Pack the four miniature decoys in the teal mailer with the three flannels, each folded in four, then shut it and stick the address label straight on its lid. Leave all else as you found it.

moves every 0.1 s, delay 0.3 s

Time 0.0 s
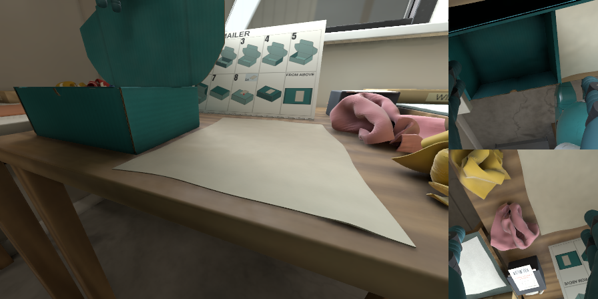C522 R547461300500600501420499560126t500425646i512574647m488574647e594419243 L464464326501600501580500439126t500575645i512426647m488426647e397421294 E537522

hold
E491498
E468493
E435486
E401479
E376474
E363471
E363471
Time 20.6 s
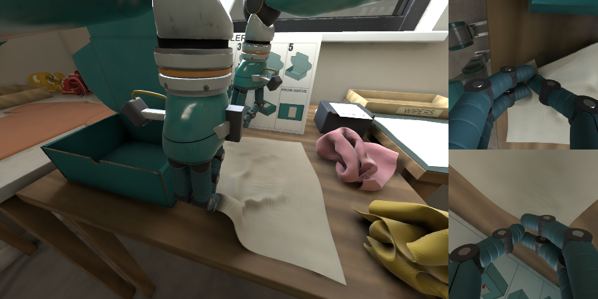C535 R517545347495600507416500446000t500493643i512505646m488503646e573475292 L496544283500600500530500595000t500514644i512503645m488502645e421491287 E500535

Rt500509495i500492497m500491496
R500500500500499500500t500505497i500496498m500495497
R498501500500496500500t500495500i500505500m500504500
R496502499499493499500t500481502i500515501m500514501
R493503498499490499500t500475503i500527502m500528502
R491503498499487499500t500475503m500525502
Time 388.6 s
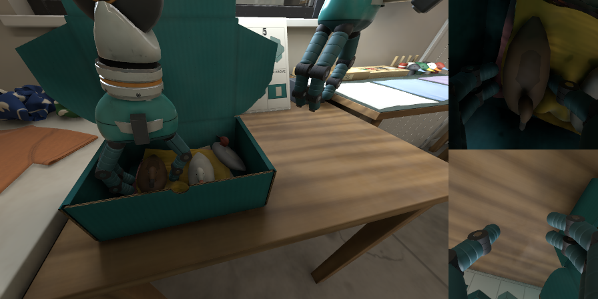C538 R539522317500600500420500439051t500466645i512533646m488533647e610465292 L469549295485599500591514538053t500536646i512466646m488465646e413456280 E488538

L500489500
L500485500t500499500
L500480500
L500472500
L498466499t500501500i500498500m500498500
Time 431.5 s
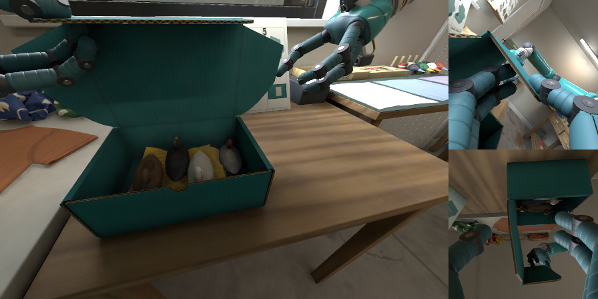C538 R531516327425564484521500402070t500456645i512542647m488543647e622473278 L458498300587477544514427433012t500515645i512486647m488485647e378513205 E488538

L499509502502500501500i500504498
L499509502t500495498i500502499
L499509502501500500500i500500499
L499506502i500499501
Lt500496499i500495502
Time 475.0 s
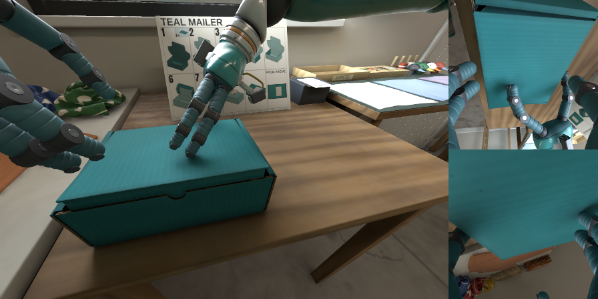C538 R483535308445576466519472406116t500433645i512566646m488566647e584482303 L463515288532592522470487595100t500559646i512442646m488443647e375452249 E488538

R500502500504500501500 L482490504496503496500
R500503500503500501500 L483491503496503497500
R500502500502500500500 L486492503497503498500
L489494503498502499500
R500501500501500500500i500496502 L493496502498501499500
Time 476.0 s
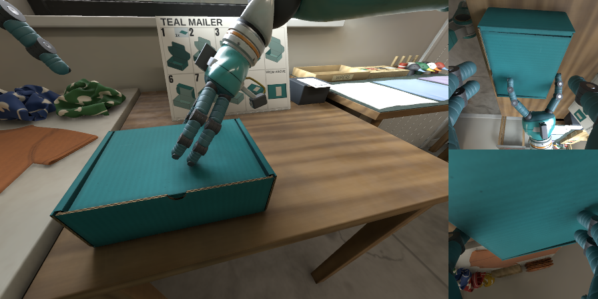C538 R483536308443578474520482404116t500433645i512566647m488566647e587481302 L449507291541591509479500598100t500559646i512442646m488443647e369449236 E488538

R500498500
R500494501
R502489503i500498500
R505487504i500502499
R507487504i500503499
R507487504i500503499
R507488504
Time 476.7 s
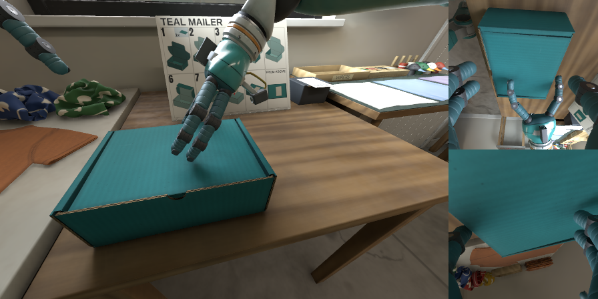C538 R483534309443578474520482404114t500433645i512562648m488566647e587480302 L449507291541591509479500598100t500559646i512442646m488443647e369449236 E488538

R506490503
R505493502i500501500
R503495502
hold
hold
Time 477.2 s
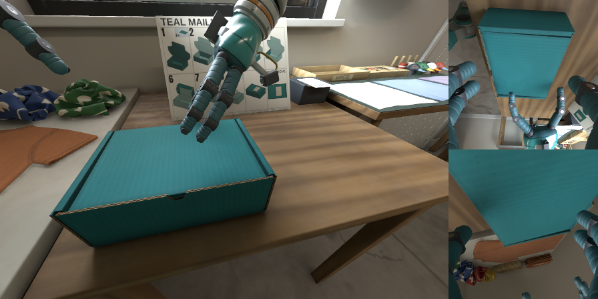C538 R487527311443578474520482404115t500433646i512565647m488566647e591477302 L449507291541591509479500598100t500559646i512442646m488443647e369449236 E488538

hold
R508498503504501500500t500509500i500492500m500491500
R517496507508502500500t500512500i500488500m500488500e517488494
R527494512512502500500t500511500i500488500m500488500e526483490
R532494514514502499500t500507500i500488500m500488500
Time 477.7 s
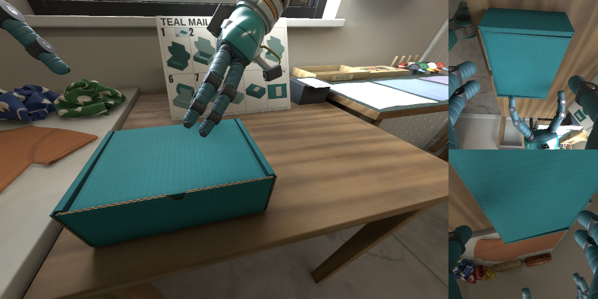C538 R488526311443578474520482404116t500433645i512566647m488566647e591476301 L449507291541591509479500598100t500559646i512442646m488443647e369449236 E488538

R534493515516503499500t500504500i500488500m500488500
R534492516516503499500t500504500i500488500m500488500
R535494516515503499500t500506500i500488500m500488500
R535495516516503499500t500508500i500488500m500488500
R535497517516503499500t500509500i500488500m500488500
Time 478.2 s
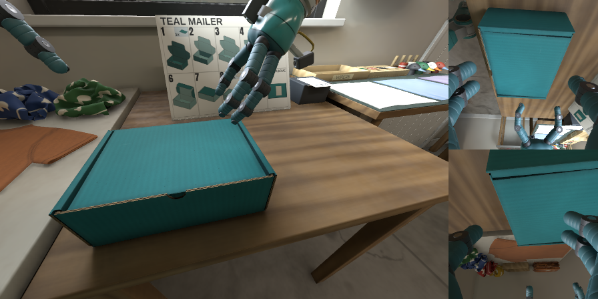C538 R502523318443582494516504401086t500446646i512550647m488549647e605468295 L449506291541591509479500598100t500559646i512442646m488443647e369448236 E488538

R535498519516503499500t500509500i500488500m500488500
R537501521516503499500t500509500i500488500m500488500
R537503521516503500500t500511500i500489500m500489500
R537504521516503500500t500512500i500495500m500495500
R537504521515503499500t500512500i500495500m500496500
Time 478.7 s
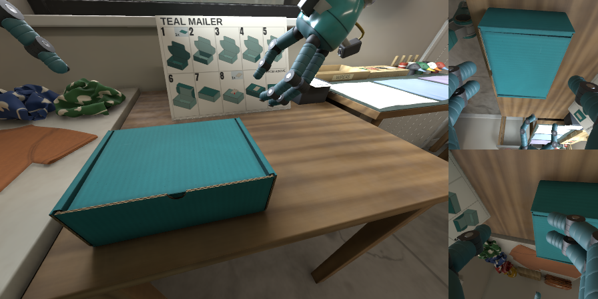C538 R521520328445581522511533406059t500456646i512532647m488532647e619461283 L449506291541591509479500598100t500559646i512442646m488443647e369449236 E488538

R537505522515503499500t500512500
R537506523515504499500t500504499i500494499m500494499
R537506523515504500500t500503500i500499500m500499500
R537505524516503500500t500505499i500497499m500497499
R536506523516503499500t500512497i500493498m500494498
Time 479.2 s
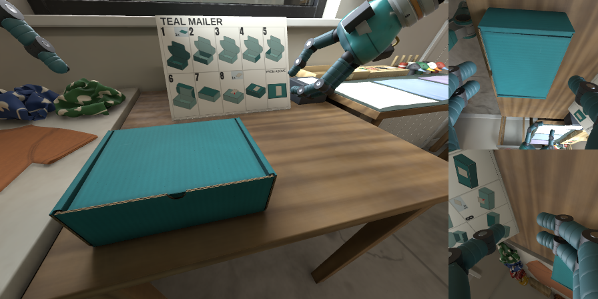C538 R541522340448572547507558419032t500473646i512522647m488522647e628456270 L449506291541591509479500598100t500559646i512442646m488443647e369448236 E488538

R536507523516503499500t500501500i500500499m500499500
R534508523516503499500t500499501i500503501m500503501
R534509524516503499500
R534511524517504499500t500498501
R533512524517504499500
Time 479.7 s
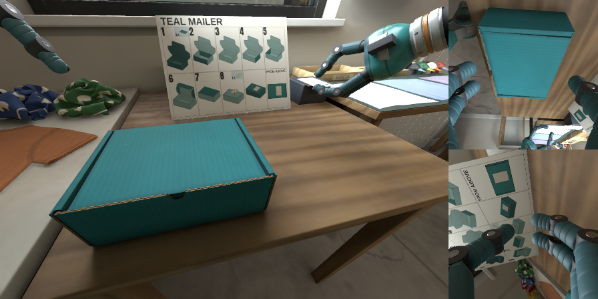C538 R561525352452556568504579438017t500482644i512516645m488516645e633458262 L449506291541591509479500598100t500559646i512442646m488443647e369448236 E488538

R532514524517504499500
R530514524517503499500
R529516524517504499500
R527515526516504499500
R518514528513503499500
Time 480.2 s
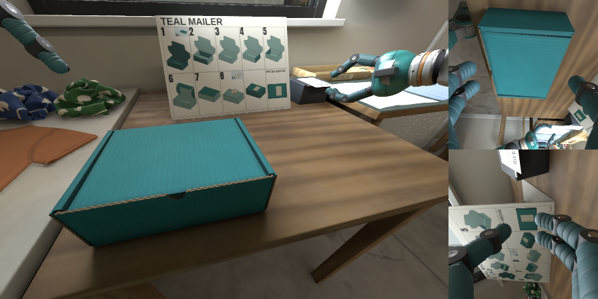C538 R579530365457534584503593464026t500478646i512521647m488521647e634485253 L449506291541591509479500598100t500559646i512442646m488443647e369448236 E488538

R509511529511502500500
R502508524507502500500
R499505518504501500500
R499501509
hold
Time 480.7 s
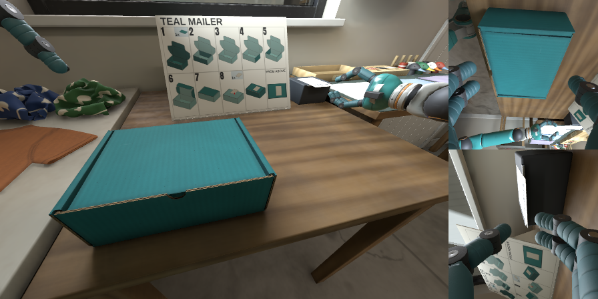C538 R591537379462512592503599489026t500478646i512521647m488521647e619512253 L449506291541591509479500598100t500559646i512442646m488443647e369448236 E488538

R500500500
hold
R500500501
R499500502
R499501504
R498503507
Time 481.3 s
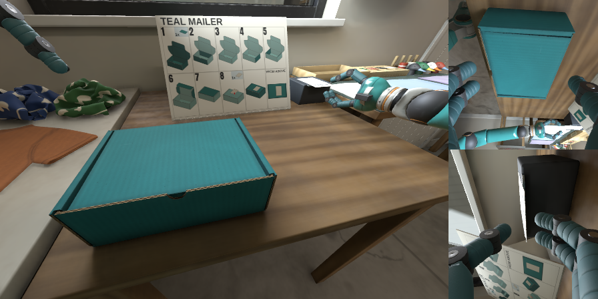C538 R590539384462509592503600492026t500478646i512521647m488521647e615515258 L449506291541591509479500598100t500559646i512442646m488443647e369448236 E488538

R497504508
R497503509
R497502509
R498500509
R498500508
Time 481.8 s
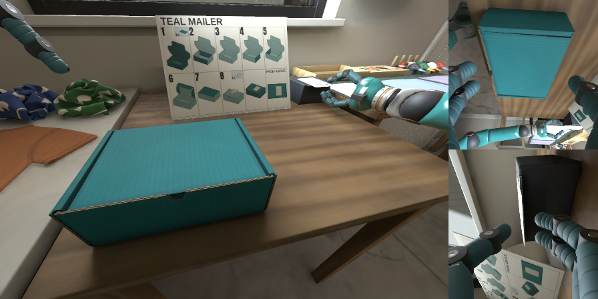C538 R589540387462509592503600492026t500478646i512521647m488521647e613515260 L449506291541591509479500598100t500559646i512442646m488443647e369448236 E488538

R499500506
R499501504
hold
hold
hold
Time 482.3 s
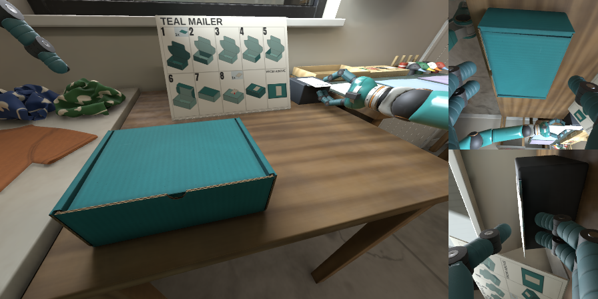C538 R589540391463509592503600492026t500478646i512521647m488521647e610515265 L449506291541591509479500598100t500559646i512442646m488443647e369448236 E488538

Rt500505500i500495500m500495500
hold
Rt500506500i500495500m500495500
Rt500506500i500494500m500495500
Rt500505500i500495500m500495500
Rt500505500i500494500m500495500
Rt500505500i500494500m500495500
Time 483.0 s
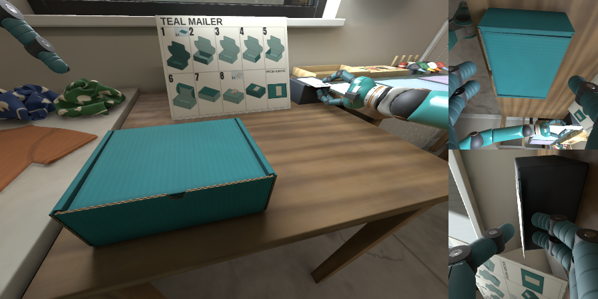C538 R588540391462509592503600492017t500483646i512517647m488517647e609515265 L449506291541591509479500598100t500559646i512442646m488443647e369448236 E488538

Rt500505500i500494500m500495500
Rt500505500i500494500m500495500
Rt500501500m500495500
Rt500502499i500498499m500499499
Rt500507497i500496498m500497498
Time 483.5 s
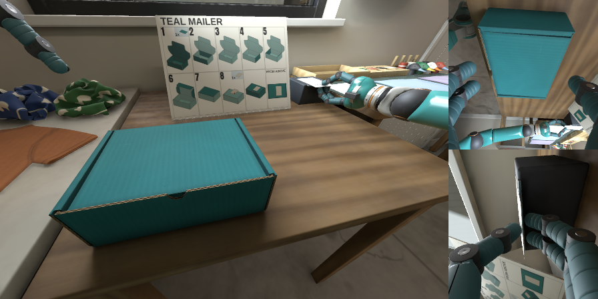C538 R588540391462509592503600492003t500490646i512509647m488510647e609515265 L449506291541591509479500598100t500559646i512442646m488443647e369448236 E488538

Rt500512494i500493496m500494496
Rt500513493i500491495m500492496
Rt500513494i500490496m500492497
Rm500492497
R501500498i500491496
R501500497
R501499496
R501499495
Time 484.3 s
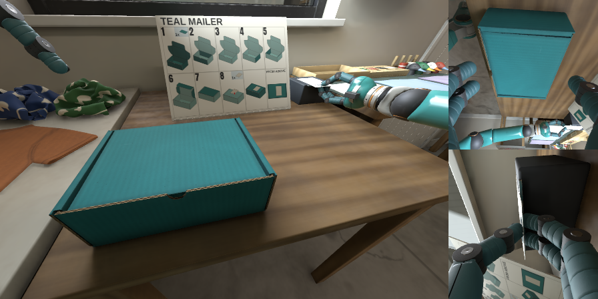C538 R588540391462508592503600492000t500493645i512505647m488506646e609515265 L449506291541591509479500598100t500559646i512442646m488443647e369448236 E488538

R502499494
R502498494
R501498496
R501498498
R501499498
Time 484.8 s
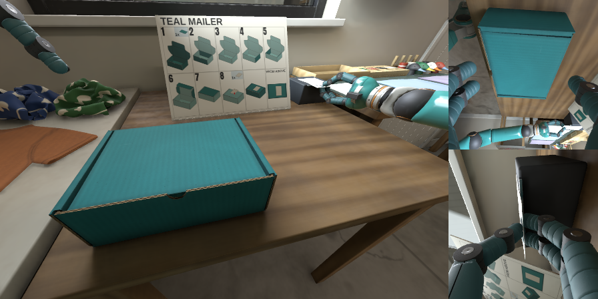C538 R589540389463509592503600492000t500493645i512505646m488506646e611515264 L449506291541591509479500598100t500559646i512442646m488443647e369449236 E488538

R500499497
hold
hold
hold
R500500500
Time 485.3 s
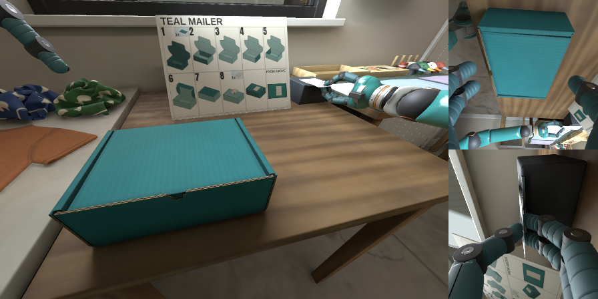C538 R589539388463509592503600492000t500493645i512505646m488506646e612515262 L449506291541591509479500598100t500559646i512442646m488443647e369448236 E488538

hold
hold
R501495498
R501490496
R500485494
R499482493
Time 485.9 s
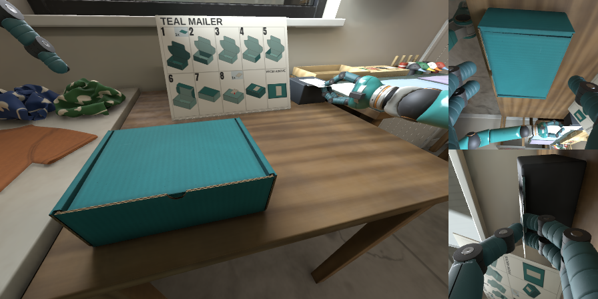C538 R589539388463509592503600492000t500493645i512505646m488506646e612515262 L449506291541591509479500598100t500559646i512442646m488443647e369448236 E488538

R498481491t500511494m500491496
R497481490
R496482489
R495482488
R495483488
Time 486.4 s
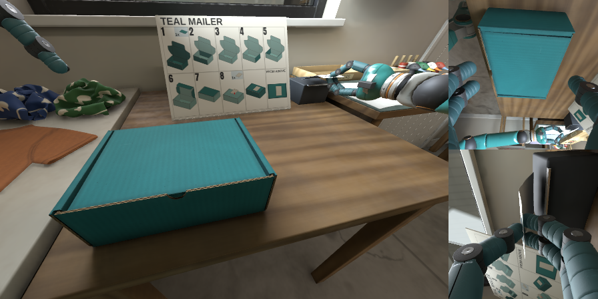C538 R589530384463509592503600492000t500493645i512505646m488506646e618511258 L449506291541591509479500598100t500559646i512442646m488443647e369448236 E488538

R495483488
R495483488
R494483488
R495485489
R496486491
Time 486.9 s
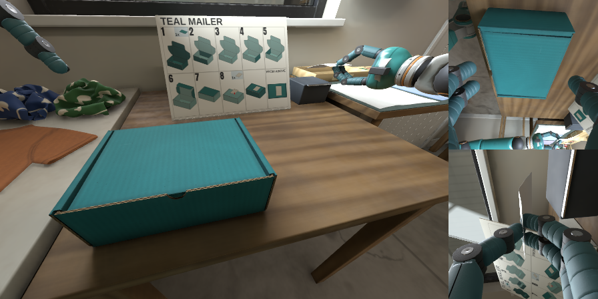C538 R586521378463508592503600492000t500493645i512505646m488506646e625505253 L449506291541591509479500598100t500559646i512442646m488443647e369448236 E488538

R496489493
R497493495
R499497497
hold
hold
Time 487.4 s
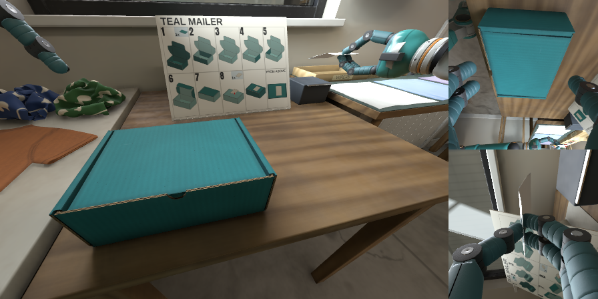C538 R584513373463508592503600492000t500493645i512505646m488506646e629500249 L449506291541591509479500598100t500559646i512442646m488443647e369448236 E488538

hold
B496500500
B485500500
B469500500
R501497496500500500500 B455500500
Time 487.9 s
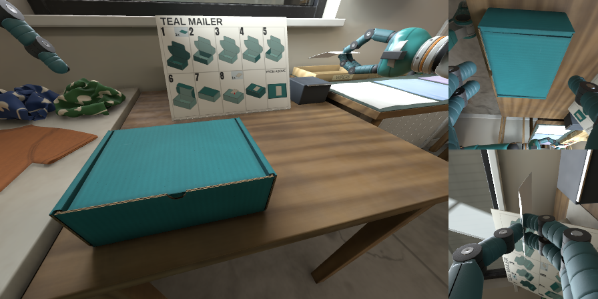C538 R583513372463508592503600492000t500493645i512505646m488506646e630499248 L449506291541591509479500598100t500559646i512442646m488443647e369448236 E488538

L501498495501500500500 B446500499
B445500499
B452500500
B464500500
B479500500
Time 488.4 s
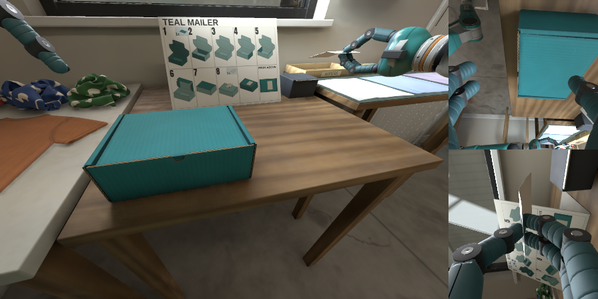C538 R585513371462508592503600492000t500493645i512505646m488506646e631499251 L451506289541591509479500598100t500559646i512442646m488443647e370449237 E488538

hold
hold
R499502503
hold
R500499498
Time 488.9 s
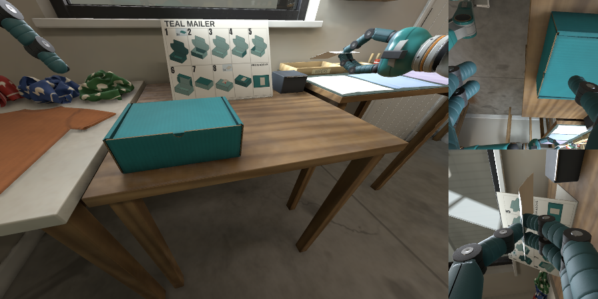C537 R585512373462508592503600492000t500493645i512505646m488506646e632499250 L450506291541591509478500598100t500559646i512442646m488443647e371448235 E488538

hold
hold
hold
Rt500511495m500490495
hold
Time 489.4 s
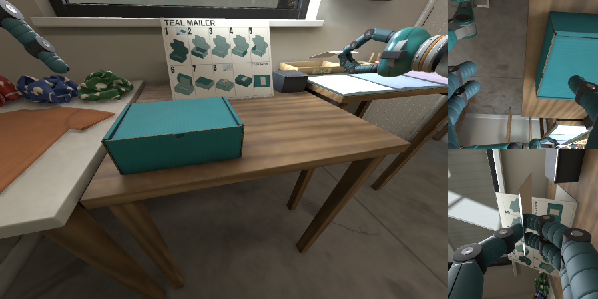C537 R585512373462509592503600492000t500493645i512505646m488506646e632499249 L450506290541591509478500598100t500559646i512442646m488443647e371448235 E488538

R497500498 L500500501500501500500t500492500i500508500m500508500
R490500495 L499500504501504501500t500488500i500513500m500512500
R482500490499500500500 L499500507501507502500t500488500i500513500m500512500
R475500486498500500500 L499500510502509503500i500512500m500512500
R472501484498500499500 L498501512502511503500t500496500i500512500m500512500
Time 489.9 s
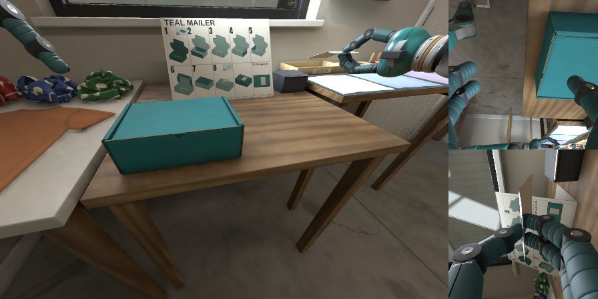C537 R584512372462509592503600492000t500493645i512505646m488506645e632499249 L450506291541591509480500598093t500556646i512445646m488446647e371448235 E488538

R470500484498500499500 L498501513502512503500t500496500i500512500m500512500
R469500483 L498501512502512503500t500494500i500512500m500512500
R470500484498499500500 L498500512502512503500t500492500i500512500m500512500
R470501484 L498501512502512503500t500489500i500506500m500505500
R470500484498500499500 L499501512502512503500t500488500i500505500m500505500
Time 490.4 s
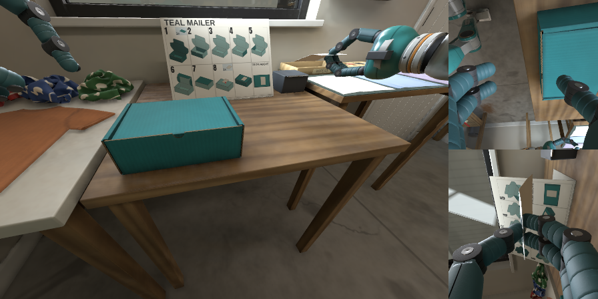C538 R570512364462512592504599489000t500493645i512505646m488506645e632498249 L449506296538593504499496600064t500545646i512464646m488464647e374450241 E488538

R469500483498500499500e494507506 L499501512502511503500t500488500i500504500m500504500
R470499483 L498500512502511503500t500498500
R470500483498499500500 L498500512502512503500t500493498i500509498m500509498
R470500483 L498501512502512504500t500498500i500501500m500501500
R470500484498500500500 L499501512502512504500t500490498i500505499m500505499
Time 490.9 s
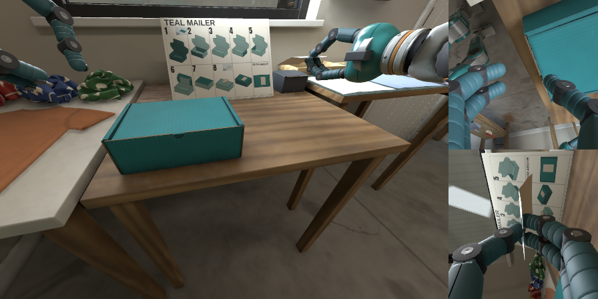C538 R553513355462515591505599486000t500493645i512505646m488506645e630500251 L449507303533594500521493598039t500530646i512474646m488473647e377451248 E488538

R469501484498500500500 L499501512502512503500t500499501i500497501m500497501
R469501484498500499500 L499501512502512503500
R469501484498499499500 L499502513503512503500
R469501485498499499500 L499502514503513503500
R469501485498500500500 L500502513502513504500
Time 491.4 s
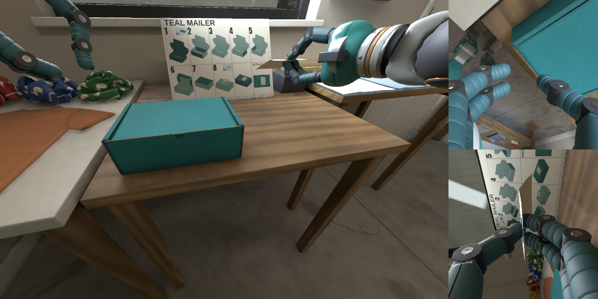C538 R537513347462518591505598483000t500493645i512505646m488506645e624507256 L448507309527596496543492590029t500524645i512478646m488478646e382453254 E488538

R470502485498500500500e474522509 L500503513502513504500
R470503485498500499500e472522508 L500504514502514504500
R469503486498500499500 L500504514503514503500
R468502487498500500500 L500503515503514503500
R468505486498499500500 L500505515502514504500
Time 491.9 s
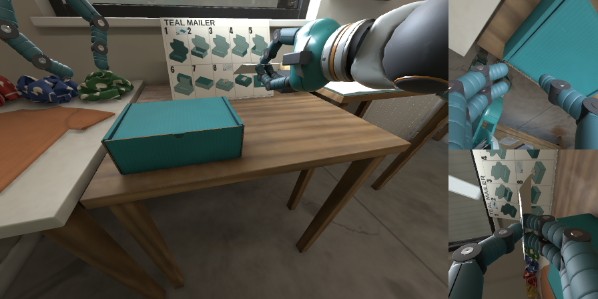C538 R520514338462522590506598479000t500493645i512505646m488506645e613516262 L447509316519598495564492577033t500526646i512476646m488475647e387453261 E488538

R469505486498499499500 L501505515503514504500
R469504487498500500500 L501505515503514504500
R469504487498500500500 L501505515503515504500
R469505487498500499500 L501505515503515504500
R469505487498500499500 L501505515503515504500
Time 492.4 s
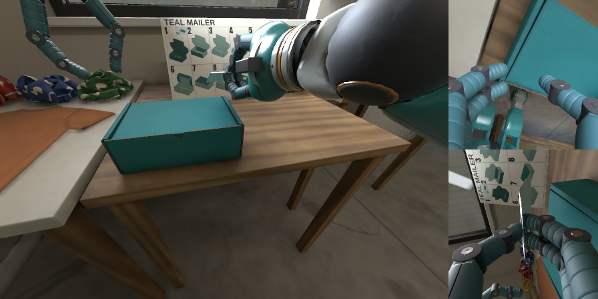C538 R504516331462525589507597476000t500493645i512505646m488506645e597525266 L447511324511599496582493557033t500526646i512475647m488475647e394455267 E488538

R470506488498500500500 L502506515502514504500
R473507490 L502507514502513504500
R479507493 L502506512502511503500
R485506496 L502505509502508502500
R491504498 L502503506501505501500
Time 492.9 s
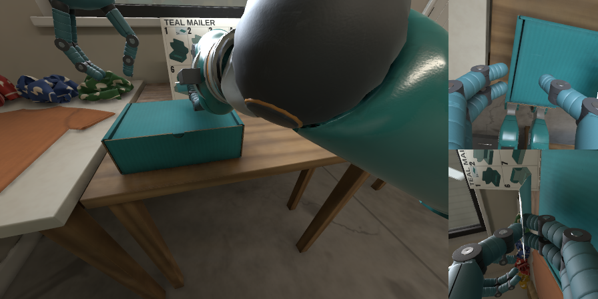C538 R487519324463528588508596472000t500493645i512505646m488506645e579531267 L448514332503600498595498532033t500526646i512475647m488475647e401456272 E488538

hold
L500500501501501500500
R500500500
L500500500500500500500
R500501500
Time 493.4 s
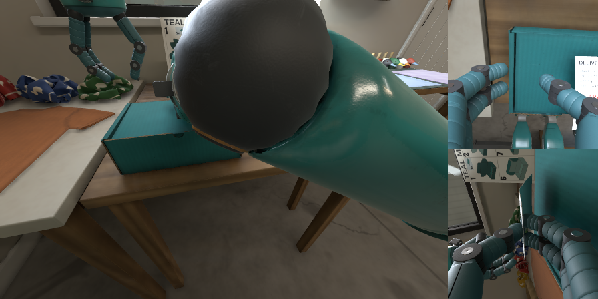C538 R481521322462528588508596472000t500493645i512505646m488506645e572533267 L448516336500600500598500522033t500526646i512475647m488475647e405456275 E488538

R500502501499500500500
R500504501
R500505501499501499500
R501507500498501499500
R500506500498501500500
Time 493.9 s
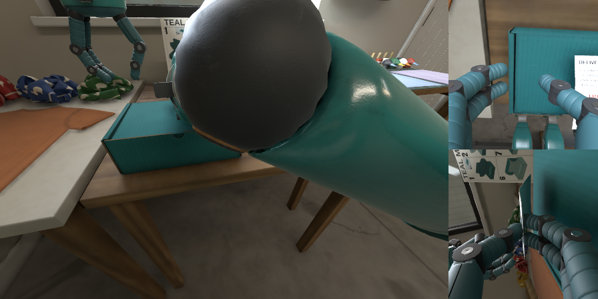C538 R481522323462529588508596472000t500493645i512505646m488506645e572533267 L448516336500600500598500521033t500526646i512475647m488475647e405456275 E488538

R500506500497501500500
R500506500495500499500
R500505499494500498500
R500503499494500498500
R500503499494500499500e495501499
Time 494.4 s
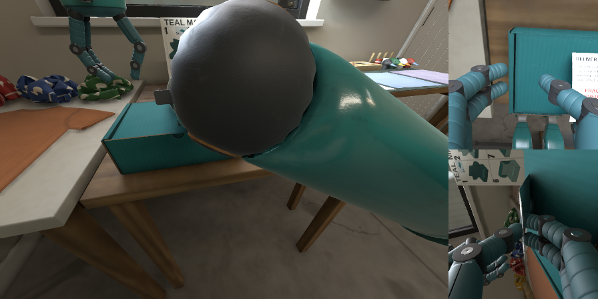C538 R481525323464533587508594467000t500493645i512505646m488506645e571534266 L448516336500600500598500521033t500526646i512475647m488475647e405456275 E488538

R500503499494500499500
R501504498493500499500
R500503499493500498500
R500502500494500498500
R500502499494500499500
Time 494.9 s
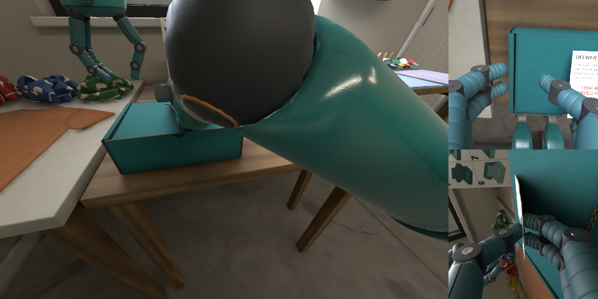C538 R482528322465544583510590457000t500493645i512505646m488506645e569534266 L448516336500600500598500522033t500526646i512475647m488475647e405456275 E488538

R500502499495500499500
R500501500497500499500
R500501500498500499500
hold
R500500500
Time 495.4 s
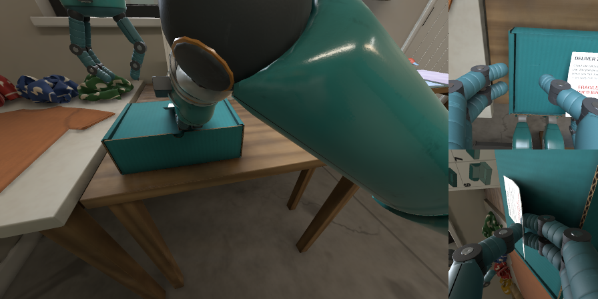C538 R482529322466553578512584448000t500493645i512505646m488506645e567533268 L448516336500600500598500522033t500526646i512475647m488475647e405456275 E488538

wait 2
L505502501
L510504502
L516506503
L520506504
L522507504500499500500
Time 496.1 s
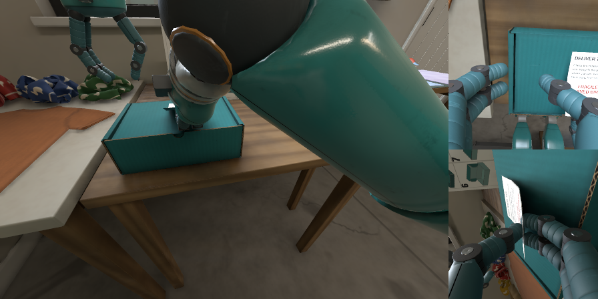C538 R482529322467554577513584447000t500493645i512505646m488506645e566533268 L449516336500600500598500521034t500526646i512475647m488475647e406457275 E488538

L522507504
L522508504
L521508505
L521508505
L521509504
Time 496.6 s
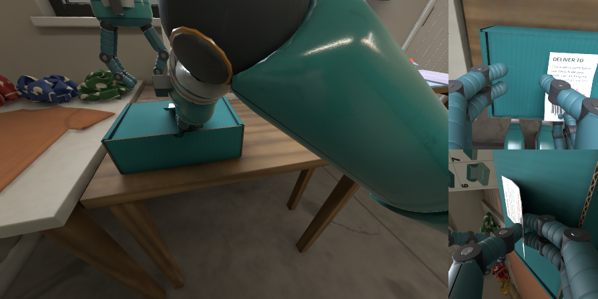C538 R482529322467554577513584447000t500493645i512505646m488506645e566533268 L459520338500600500597500522034t500526646i512475647m488475647e413459279 E488538

L520511504
L518513504
L516514503
L513513502
L510510502
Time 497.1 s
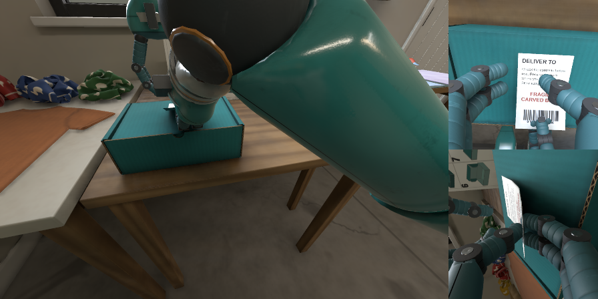C538 R482529322467554577513584447000t500493645i512505646m488506645e566533268 L471524340500600500597500522034t500526646i512475647m488475647e424462282 E488538

L507507501
L503506501
L501506500
L500505500
L500505500
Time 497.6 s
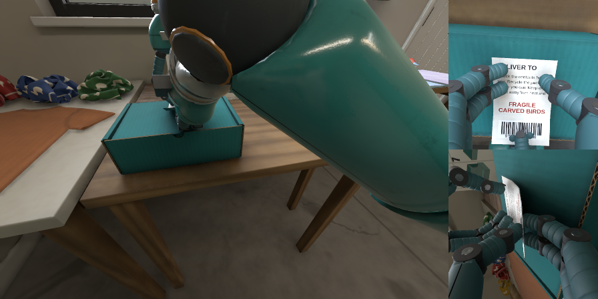C538 R482529322467554577513584447000t500493645i512505646m488506645e566533268 L477530342500600500597500522034t500526646i512475647m488475647e430465284 E488538

L499506500
L499507500t500501500
hold
hold
Rt500506498i500495498m500495498 L499505500
